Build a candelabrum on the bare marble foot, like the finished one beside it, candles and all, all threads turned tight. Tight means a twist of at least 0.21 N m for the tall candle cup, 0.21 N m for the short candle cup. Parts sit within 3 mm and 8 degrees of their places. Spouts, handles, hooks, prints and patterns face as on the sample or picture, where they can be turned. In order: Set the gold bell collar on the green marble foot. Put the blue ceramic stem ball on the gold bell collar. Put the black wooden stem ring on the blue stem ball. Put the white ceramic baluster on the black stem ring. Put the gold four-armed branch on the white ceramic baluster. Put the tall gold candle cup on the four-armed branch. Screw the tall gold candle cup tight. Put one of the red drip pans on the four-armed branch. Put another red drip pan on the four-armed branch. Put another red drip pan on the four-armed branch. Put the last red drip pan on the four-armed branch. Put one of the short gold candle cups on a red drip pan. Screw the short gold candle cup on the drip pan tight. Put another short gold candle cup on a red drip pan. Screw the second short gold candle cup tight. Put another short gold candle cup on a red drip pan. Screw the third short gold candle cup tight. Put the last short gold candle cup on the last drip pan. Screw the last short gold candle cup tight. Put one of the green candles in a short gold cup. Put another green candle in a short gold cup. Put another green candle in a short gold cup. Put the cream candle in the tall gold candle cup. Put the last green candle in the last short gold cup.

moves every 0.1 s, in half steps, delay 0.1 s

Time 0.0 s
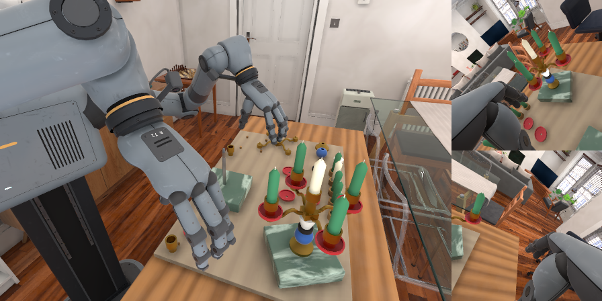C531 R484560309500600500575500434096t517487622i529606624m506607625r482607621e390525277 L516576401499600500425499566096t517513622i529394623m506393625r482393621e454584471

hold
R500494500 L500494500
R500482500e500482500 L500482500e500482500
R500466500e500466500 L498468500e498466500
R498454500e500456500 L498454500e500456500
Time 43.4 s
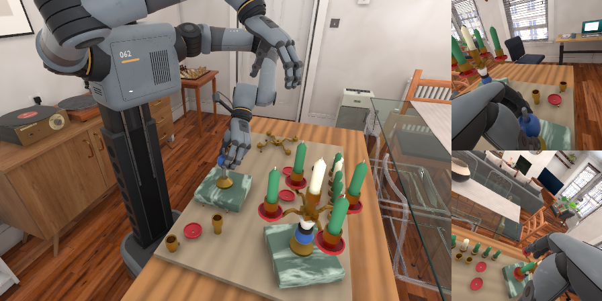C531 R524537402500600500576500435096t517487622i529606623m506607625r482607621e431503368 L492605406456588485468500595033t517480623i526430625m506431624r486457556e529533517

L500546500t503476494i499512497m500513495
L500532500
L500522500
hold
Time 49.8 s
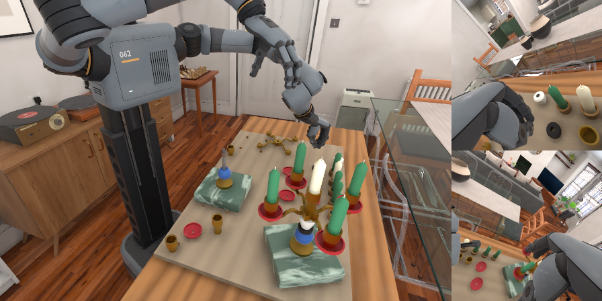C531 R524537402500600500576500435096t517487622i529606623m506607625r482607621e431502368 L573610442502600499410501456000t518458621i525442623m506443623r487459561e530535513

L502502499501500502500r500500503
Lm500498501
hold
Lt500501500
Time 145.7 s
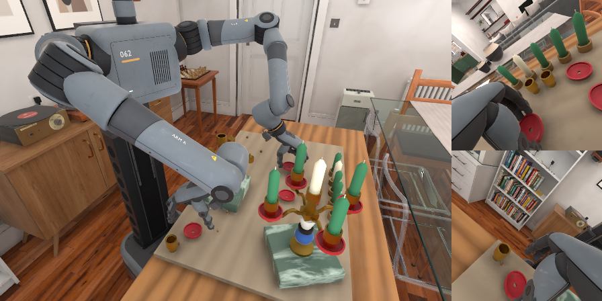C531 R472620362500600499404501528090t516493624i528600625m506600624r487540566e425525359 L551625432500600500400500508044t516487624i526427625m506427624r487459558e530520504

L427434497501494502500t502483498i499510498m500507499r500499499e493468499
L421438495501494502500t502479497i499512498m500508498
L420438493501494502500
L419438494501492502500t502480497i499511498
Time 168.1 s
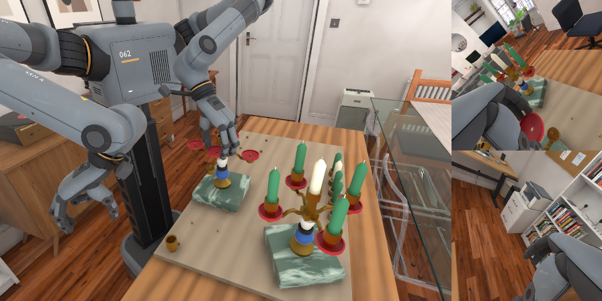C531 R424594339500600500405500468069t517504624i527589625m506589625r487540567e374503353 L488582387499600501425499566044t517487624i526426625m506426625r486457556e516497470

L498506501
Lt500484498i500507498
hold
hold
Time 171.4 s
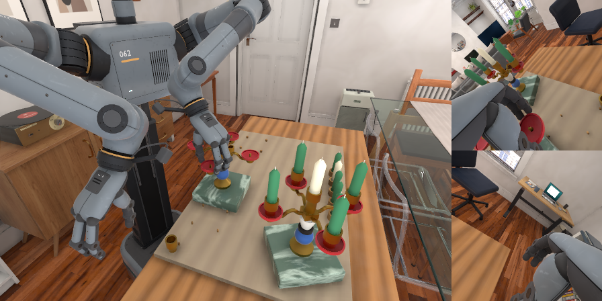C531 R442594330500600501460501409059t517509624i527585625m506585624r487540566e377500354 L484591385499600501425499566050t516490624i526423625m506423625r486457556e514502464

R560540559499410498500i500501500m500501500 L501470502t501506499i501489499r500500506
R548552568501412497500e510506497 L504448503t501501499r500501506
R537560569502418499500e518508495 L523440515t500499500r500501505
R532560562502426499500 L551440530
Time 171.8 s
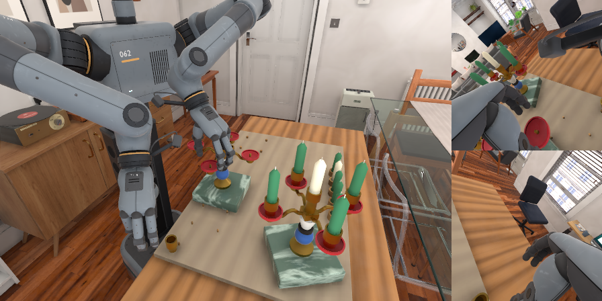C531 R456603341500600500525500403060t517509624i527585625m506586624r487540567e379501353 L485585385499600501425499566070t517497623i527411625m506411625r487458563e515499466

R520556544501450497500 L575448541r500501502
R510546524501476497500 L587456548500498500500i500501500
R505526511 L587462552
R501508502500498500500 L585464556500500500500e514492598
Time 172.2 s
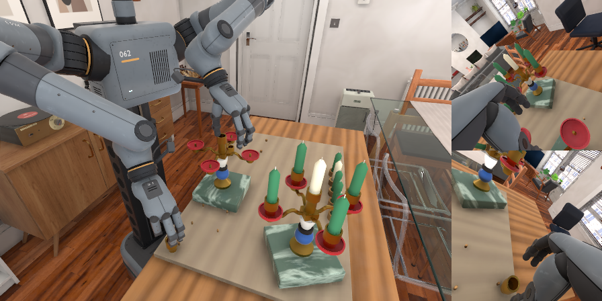C531 R460614350500600500559500420060t517509624i527586625m506586624r487540567e384505351 L499574393499600500424499565069t517496624i528410624m506410625r487460566e520494484

L582468564e508494604
L577472571
L573480577
R501500502 L570486581
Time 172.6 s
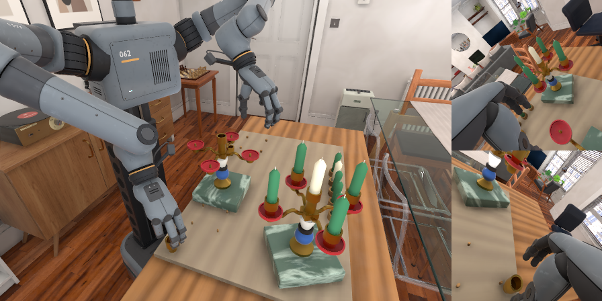C531 R461615351500600500560500420060t517509624i527586625m506586624r487540567e384505351 L517567407499600500425499566069t517496624i527411624m506410625r487460566e522494506

L568490584
L564492586
L561494588
L562496590501500497500
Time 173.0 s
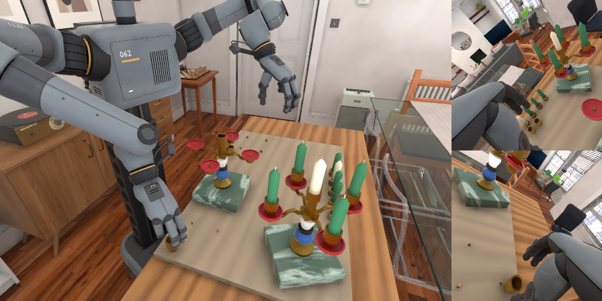C531 R461615351500600500560500420060t517509624i527586625m506586624r487540567e384505351 L532564425499600500424499566069t517496624i527411624m506410625r487460566e519499529

L561506588
L562518585
L561536579
L558552574
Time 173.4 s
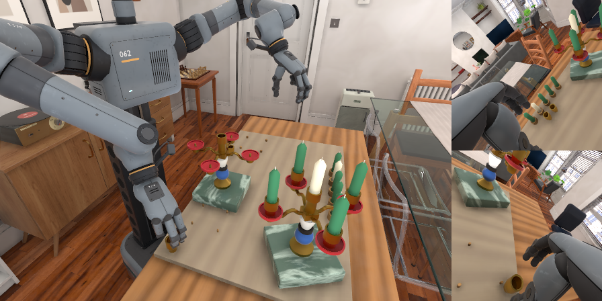C531 R461615351500600500560500420060t517509624i527586625m506586624r487540567e384505351 L545566445500600500425500566069t517496624i527411624m506410625r487460566e510504547

L552568563
L546580555
L541584549
L538582544
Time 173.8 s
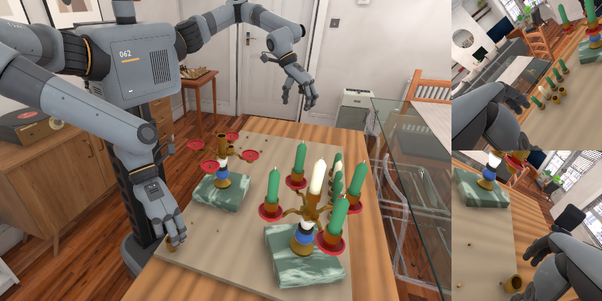C531 R461615351500600500560500420060t517509624i527586625m506586624r487540567e384505351 L557580459500600500425500566069t517496624i527411624m506410625r487460566e505507554

L529566535
L520546526
L511522512
L502506504
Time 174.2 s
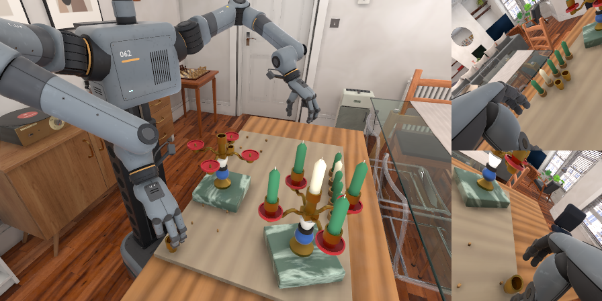C531 R461615351500600500560500420060t517509624i527586625m506586624r487540567e384505351 L564595467500600500425500566069t517496624i527411624m506410625r487460566e506509553

hold
hold
R495518498500488500500t500502500i500498500m500497500
R490536498500480500500t500507500i499493500m500492500
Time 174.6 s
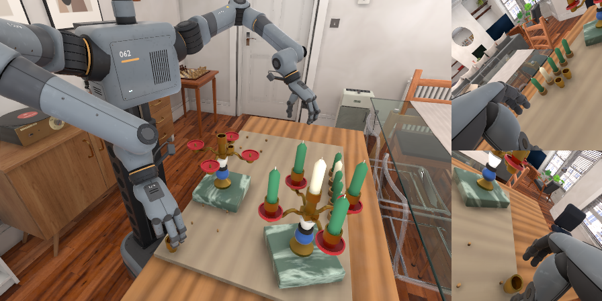C531 R461615351500600500560500420060t517509624i527586625m506586624r487540567e384505351 L564595468500600500425500566069t517496624i527411624m506410625r487460566e507509553

R489542497500482500500t500511500i499489500m500488500
R492536497502486499500t500511500i499489500m500488500
R496524497t500510500i499488500m500488500
R498514501t500510500i499487500m500489500
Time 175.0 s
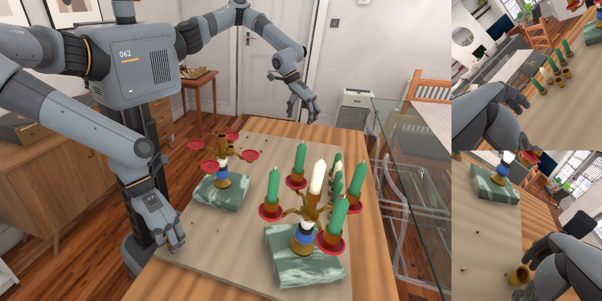C531 R459623350500600501570501429041t517518624i526576625m506574624r487540567e384509350 L564595467500600500425500566069t517496624i527411624m506410625r487460566e507509553

R501504502t500510500i499494500m500495500
Rt500504500i500500499m500495500
Rt501504498i500495498m500498499r500500499
Rt502513496i499488497m500493498r500500497
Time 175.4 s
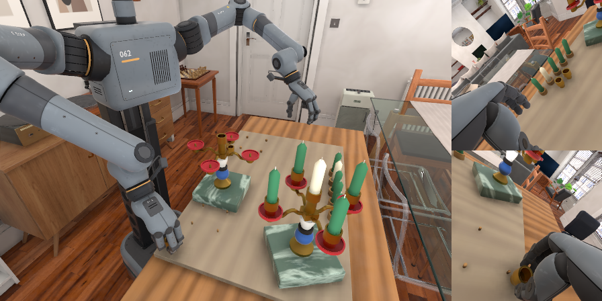C531 R459625350500600501571501429024t516526624i525568625m506565625r487540567e385510350 L564595468500600500424500566069t517496624i527411624m506410625r487460566e507509553

Rt503521493i499484496m500491496
Rt502518495i499487497m500493497r500500497
Rt502519495i499486497r500500497
Rt502518495r500500497
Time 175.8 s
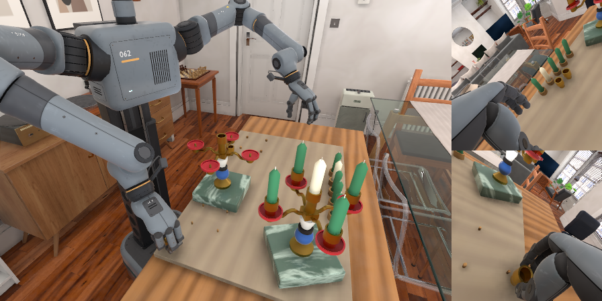C531 R459625350500600501570501429020t516528623i525566625m506562623r487540564e385510350 L564595467500600500425500566069t517496624i527411624m506410625r487460566e507509553

Rm500495498r500500497
Rt503516495i499488496r500500497
Rt503514497m500497499
R498498501t503512497i499489497r500501497
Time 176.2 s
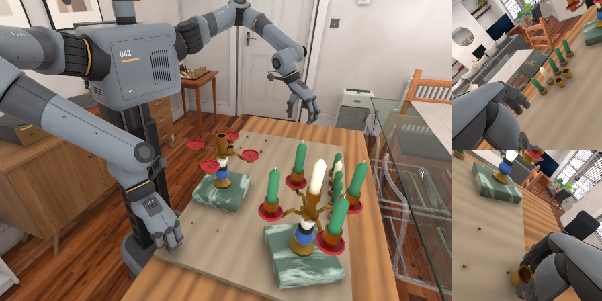C531 R459625350500600501570501429020t516528623i525566626m506562624r487540560e385510350 L564595467500600500425500566069t517496624i527411624m506410625r487460566e507509553

Ri499490497m500498499
Rt503512497
Rr500501499
Rt502511497
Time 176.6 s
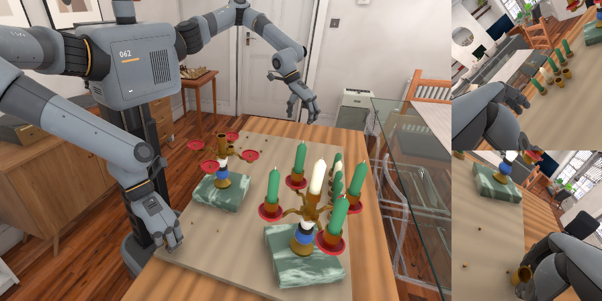C531 R459625350500600501570501429020t516527623i525566625m506562624r487541557e385510350 L564595467500600500425500566069t517496624i527411624m506410625r487460566e507509553

R500492500t502512497r500501499 L493502499500488500500t500496500i500504500m500504499
R498478501e479496502 L479506499498466501500t500493500i500505500m500503499
R498464505500498500500t502513497i499489497e466492504 L468508498498446501500t500499500i500503500m500502500
R498452514502496499500 L462506497500432500500t500496500i500503500m500503500
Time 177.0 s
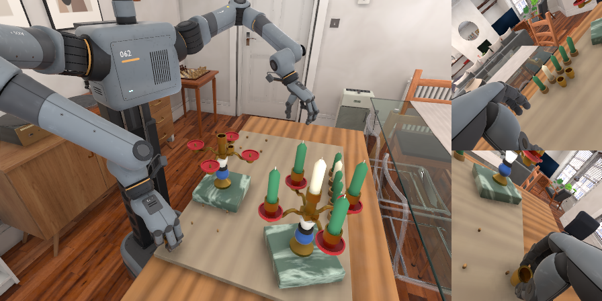C531 R459623350500600501571501429020t517527623i525566625m506562623r486542557e383510350 L562596467499600500417500556063t517493624i527414624m506413624r487460566e507509553

R499440525502492499500t502516496i499488497m500496499 L460506496500424500500t500501500i500499500m500501500
R501426542500484500500t503518495i499487496m500495498 L458510497500418500500
R504414556500478500500t503519494i499486496 L457514499500416500500t500501500i500499500
R504408561500478500500t503518495 L454514499501414502500
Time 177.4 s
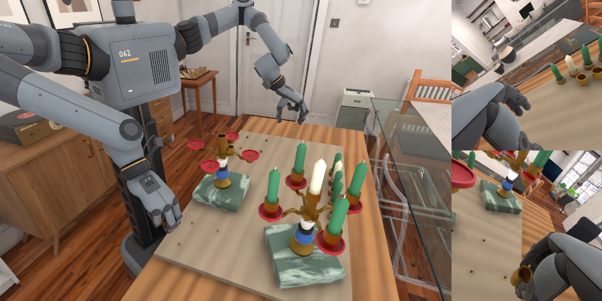C531 R458610356500600501575501434020t516527623i525566625m506562624r486543556e374504353 L553598467500600499400500504061t517492624i527415624m506415624r487460566e512508547

R502408562501478502500t503517495 L452512498501412502500e551510420
R501410563501476502500 L452512498501412502500e545510416
R503410563502476499500 L451512496501414502500e537514423
R507412566502476499500 L452514498500414504500e528518432
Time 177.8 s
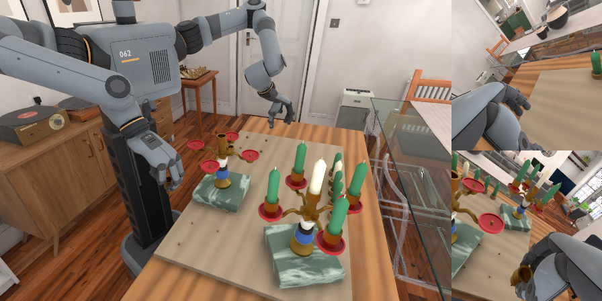C531 R459590370499600500586501448019t516528623i525566625m506562624r486542556e363499358 L543600466501600498418500442061t517492624i527414624m506414624r487460566e523511530

R512418572501476502500t503516496i499487496m500496499 L451514500500412504500e522524446
R521430581500476500500 L453512500499412503500
R531448587500476500500 L453514500499414503500
R543474593503476501500t503515496m500497499e580448502 L454514499500414504500
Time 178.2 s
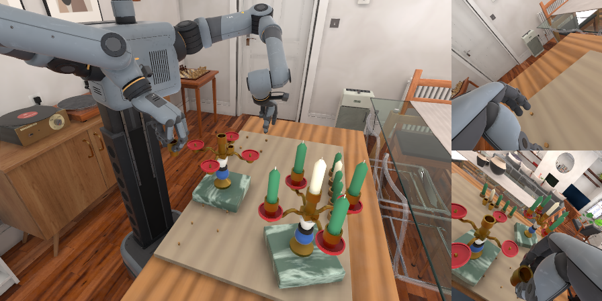C531 R461572385500600500593500464020t516528623i525566625m506561624r486543556e361495361 L533603466501600499470499405061t517492624i527414624m506414624r487460566e528515519

R554492593502476499500 L453514497499412503500
R566504585500476500500t502514496i499488496 L453512497499414503500
R574510579500476500500 L454512499497414504500e497512517
R580514574502478499500 L454512499497412504500
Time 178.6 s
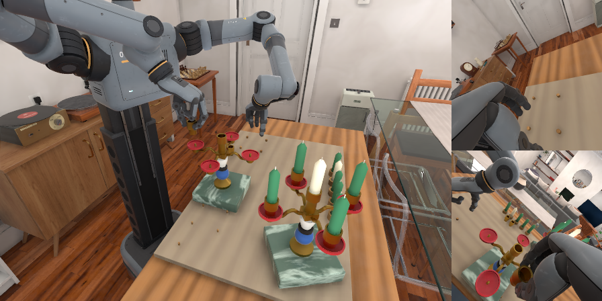C531 R472569405499600500598501482020t517527623i525566625m506561624r486543556e383484362 L523606465501600500534499406061t517492624i527414624m506414624r487460566e529521517

R583518570502478499500t503515496e618494525 L452512498497412504500
R585520565501478497500t503517495i499487496m500496498e609504530 L452512498497414504500
R578522557501480497500e594514526 L453512497498414501500
R556526539501486497500e568520519 L454512499498412501500
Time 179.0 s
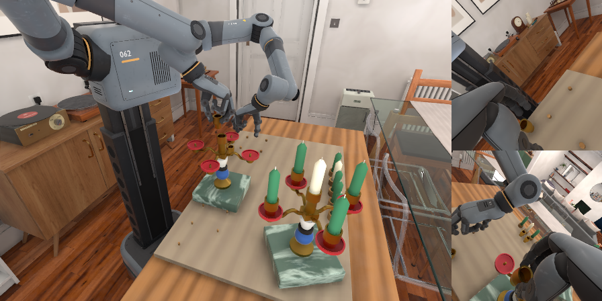C531 R490573421498600500600502500020t516527623i525566625m506561624r486543556e409482367 L512608465501600500584499446061t517492624i527414624m506414624r487460566e527523524

R532524519501492497500t503518495i499486496e541516510 L452512498496414502500
R512514505e518510504 L452514498496416502500
R502504499e504502500 L458518497496426502500
Re499500498 L472528498496450502500
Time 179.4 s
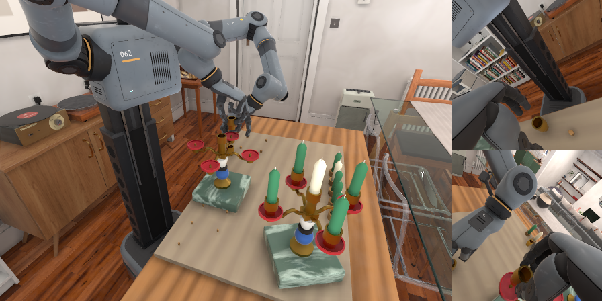C531 R499578427499600500600501507019t516527623i525566625m506561624r486543556e420485370 L503611464501600501600499508061t517492624i527414624m506414624r487460566e522521537

L488532499498472501500
L497520499
hold
hold
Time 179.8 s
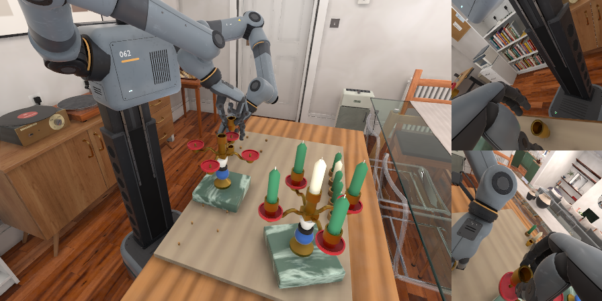C531 R499578427499600500600501507019t516527623i525566625m506561624r486543556e420486370 L499617464500600500594500533061t517492624i527414624m506414624r487460566e520522541

hold
hold
R498510496504500503500
R498520492505500506500
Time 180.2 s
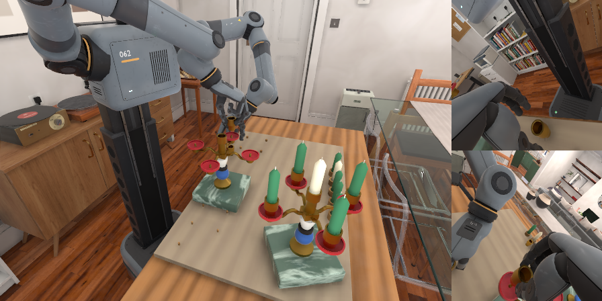C531 R499578427499600500600501507019t516527623i525566625m506561624r486543556e420486370 L498617464500600500595500533061t517492624i527414624m506414624r487460566e520522541

R498514492
R500504496501500502500
L498500501
hold
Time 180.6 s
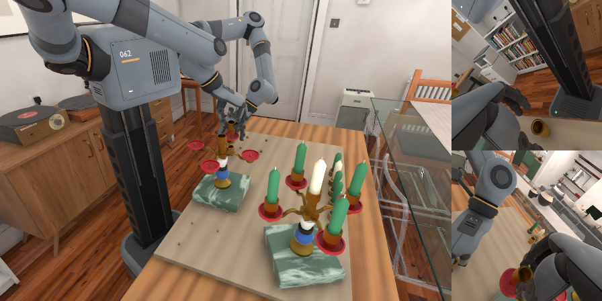C531 R498581425496600503600503507019t516527623i525566625m506561624r486543556e420488369 L499617464500600500595500533061t517492624i527414624m506414624r487460566e520522541

hold
hold
R499502498
R498506501
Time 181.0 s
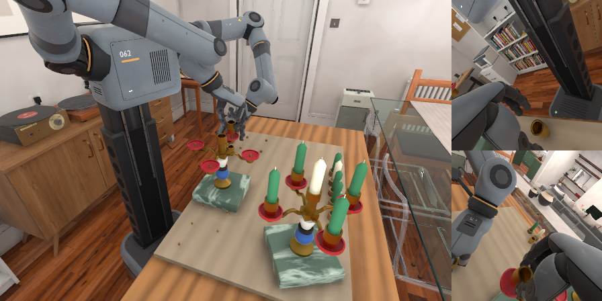C531 R498581426496600503600503507019t516527623i525566625m506561624r486543556e420488369 L499617464500600500595500533061t517492624i527414624m506414624r487460566e520522541

R498508501
R500508500
R502508499
R500510500
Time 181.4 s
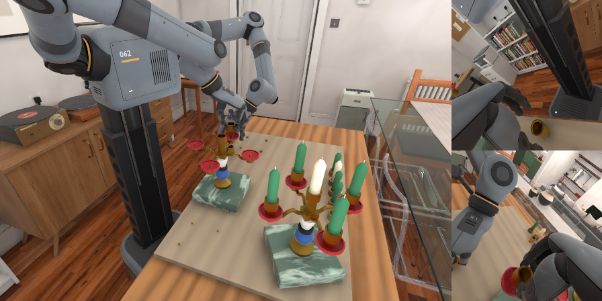C531 R498582426496600503600503507019t516527623i525566625m506561624r486543556e421489369 L499617464500600500595500533061t517492624i527414624m506414624r487460566e520522541

R498510501
R498506501t503517496m500497499
hold
hold
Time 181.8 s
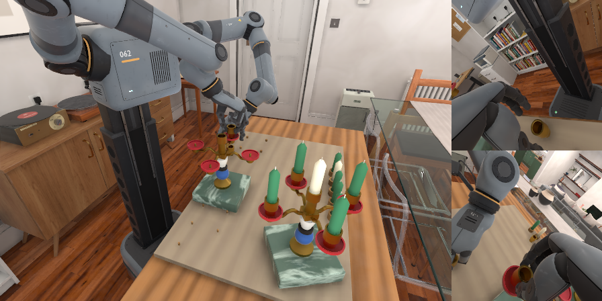C531 R498584426496600503600503507020t516528623i525566625m506562624r486543556e422489369 L499617464500600500595500533061t517492624i527414624m506414624r487460566e520522541

R498500501501516502500t502510498i499491498m500498500
R498500501501532502500t500501500i500498500m500499500
R500500500498550501500t500500499i500499500
R500502500497566499500t500501500i500499500e533474548
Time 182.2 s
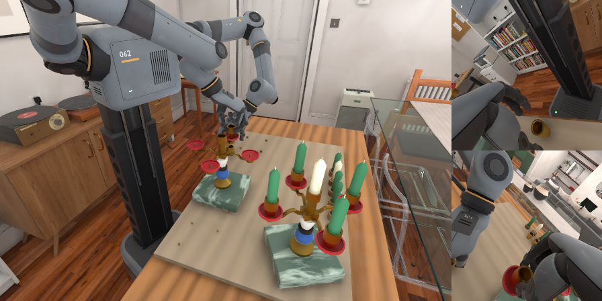C531 R498584426496600504600504495021t516527624i525567625m506562624r486543556e423488371 L499617464500600500595500533061t517492624i527414624m506414624r487460566e520522541

R500502500497582499500m500499499
R502500499498594501500t501502500
R502498499498600501500e556498566
R501500497498602501500t502503499i500499499
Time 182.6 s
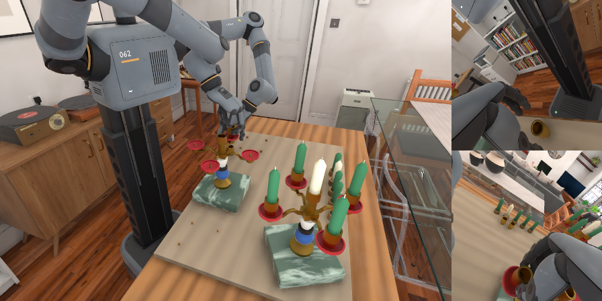C531 R498584426498600505580504440023t515525624i525567626m506562624r486543556e432485382 L498617464500600500595500533061t517492624i527414624m506414624r487460566e520522541

R502500499497602499500t503505499
R504500498497602499500
R504500498498602501500t503507499e540530543
R503500496500602500500i500498500m500501501r500498510
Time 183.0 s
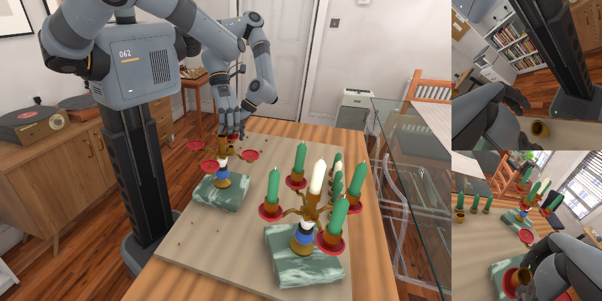C531 R498584426502600504516504401023t515524624i525566625m506561623r486543556e443488394 L498617464500600500595500533061t517492624i527414624m506414624r487460566e520522541

R502500495500602500500t503510498i500496499m500499500r500498508
R504500494500602500500t503514497i500494499m500496499r500499504
R504500494500602500500r500500497
R503500492500602500500t504512498i500497499m500497499r500500497
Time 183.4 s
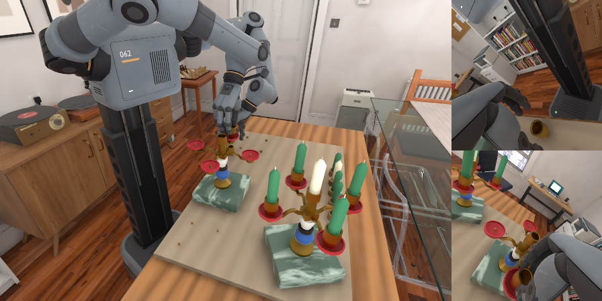C531 R498584426505600502444504417022t514524624i525564624m506562624r487541564e449496398 L498617465500600500595500533061t517492624i527414624m506414624r487460566e520522541

R503500492500602500500t504511498m500498499r500500497e507534483
R503500492500602500500t505509498i500498499r500500497
R501500493500602500500t505508499i500499500m500499499r500501498
R500500491501602502500m500497499
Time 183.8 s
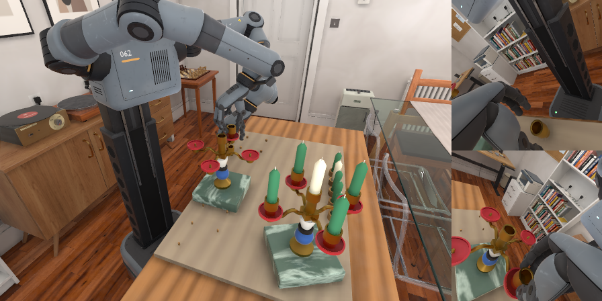C531 R498584427504600498402504479022t514525623i525564624m506562624r487541560e451504395 L499617465500600500595500533061t517492624i527414624m506414624r487460566e520522541

R500500491501604502500t504509499i500497500r500501499
R499500489500604500500i500496499m500496499r500501499e466502439
R497500490500602500500t504508499m500497499e457490437
R497500490500602500500t504506499i500497499m500497499
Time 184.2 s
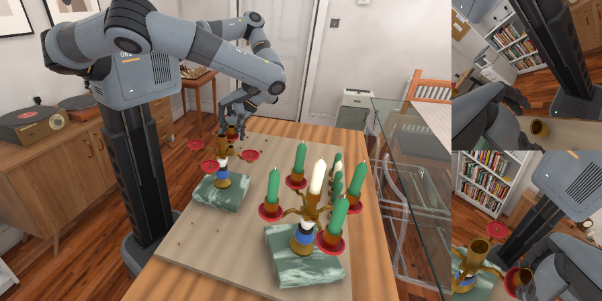C531 R498584427501600496415503553022t514526624i525565625m506563624r487542558e447508385 L499617465500600500595500533061t517492624i527414624m506414624r487460566e520522541

R498502492500604500500t503505499i500499500m500497499r500500501
R499502494500602500500t502504499r500499502
R500502496500602500500r500499503
R502502495499604498500t501504499
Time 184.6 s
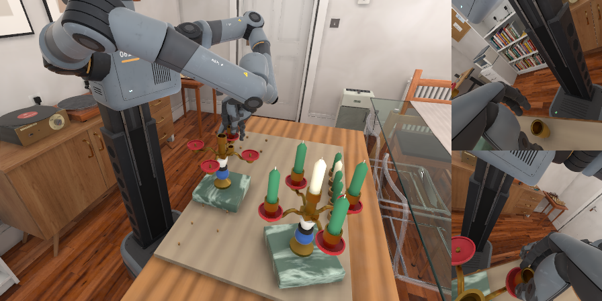C531 R498584426497600495475504597023t516526624i525565625m506566625r487542558e436504372 L499617464500600500595500533061t517492624i527414624m506414624r487460566e520522541

R501502493499604498500t501506499i500497499m500494498r500500501e440450479
R501502493501602497500t500506499m500492498r500501498
R502502495500602500500t500507499i500496499
R501500493500596500500i500495499m500491497r500501497
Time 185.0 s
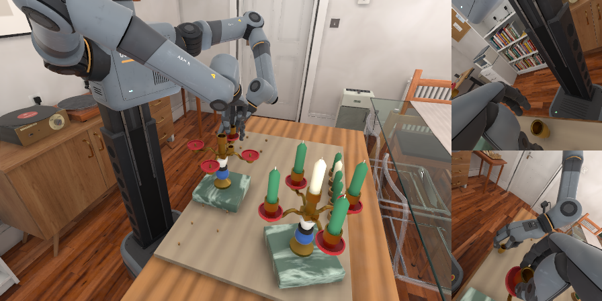C531 R498584426495600498549504587022t517527623i525566625m506566625r487542560e424494367 L498617464500600500595500533061t517492624i527414624m506414624r487460566e520522541

R501500493499560498500m500493497
R501502493499522498500t499506499i500496499
Rt499505499i500497499m500494498
Rt499504499i500498499m500495498r500500501
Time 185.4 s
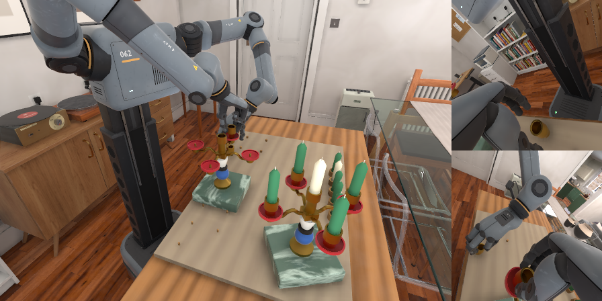C531 R498584427495600501583504556022t516527624i525565625m506565625r486542557e421482374 L499617465500600500595500533061t517492624i527414624m506414624r487460566e520522541

R499500494t499503499i500499499m500496499
R499500498t500501500i500499500m500498500r500500501
R498500501500500500500t500499500i500499500m500500499r500500499
R498498501500498500500t500499500i500501500m500501500r500500499
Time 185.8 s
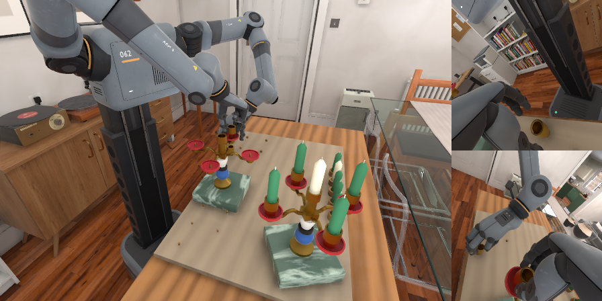C531 R498584427495600501583504556023t516526624i525566625m506566625r487542558e421482375 L499617464500600500595500533061t517492624i527414624m506414624r487460566e520522541

R498500501500494500500t500498500i500502500m500502500
R498500501500478500500t500497500i500503500m500502500
R498498501501458497500t500496500i500505500m500504500r500499501
R499498498503432496500t501497500m500504500r500499505
